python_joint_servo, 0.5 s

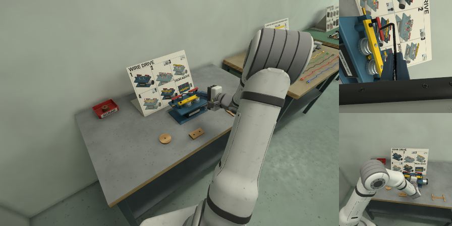R joints 37 30 119 -75 -61 129, 617 -180 197, 86 42 -29, 32 1 95, 4. Torso joints 480. Base. Camera 4 130 696, 70 -18 -69, -24 -97 0
arm.servo_j([0.642, 0.519, 2.076, -1.313, -1.073, 2.258])
arm.gripper.move(0.004)
torso.move(0.480)
base.move(0.000, 0.000, 0.000)

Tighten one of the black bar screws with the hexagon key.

arm.servo_j([0.647, 0.559, 2.039, -1.393, -1.092, 2.497])
arm.gripper.move(0.000)
